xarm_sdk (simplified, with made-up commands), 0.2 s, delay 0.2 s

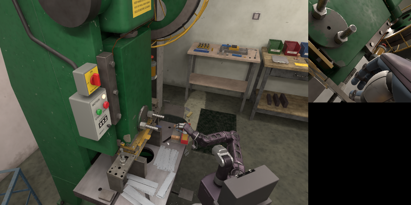R 469 53 928, 76 55 -34, 25 24 94, 8, tips 13 29 104, 20 49 105, 5 50 105, -9 34 55, -18 33 50. Base. Camera -434 581 1866, 76 -30 -57, -37 -93 0
arm.set_servo_cartesian([469.0, 52.6, 927.8, 109.9, 2.7, 126.9])
arm.set_gripper_position(82)
arm.move_thumb(12.6, 29.1, 104.4)
arm.move_index(20.0, 49.0, 105.3)
arm.move_middle(5.0, 49.7, 105.3)
arm.move_ring(-8.5, 34.0, 55.4)
arm.move_little(-18.2, 32.9, 49.7)
base.move(0.0, 0.0, 0.0)

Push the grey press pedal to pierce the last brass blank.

arm.set_servo_cartesian([486.6, -64.0, 888.8, 125.1, 3.1, 126.3])
arm.set_gripper_position(81)
arm.move_thumb(12.7, 29.1, 104.4)
arm.move_index(19.2, 48.9, 105.3)
arm.move_middle(5.2, 49.5, 104.8)
arm.move_ring(-8.5, 33.9, 55.6)
arm.move_little(-18.0, 32.9, 49.8)
